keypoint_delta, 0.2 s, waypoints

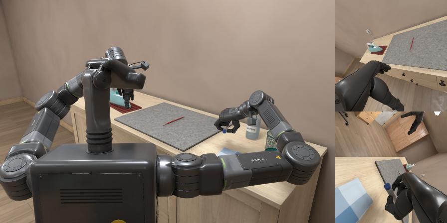R 246 473 1000, -4 93 37, -93 -17 33, 4, tips 18 33 106, 18 60 108, 6 44 65, -10 42 57, -21 41 52. L -172 330 1006, 0 100 0, 0 0 -100, 96, tips 15 12 123, 21 -106 124, 4 -106 125, -13 -107 122, -28 -104 102. Camera 566, -1 35 94, 100 2 0

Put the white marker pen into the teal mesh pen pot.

R530458491470506477483503482t500502499i501495498m500500500r499500499l500500499 L500500500
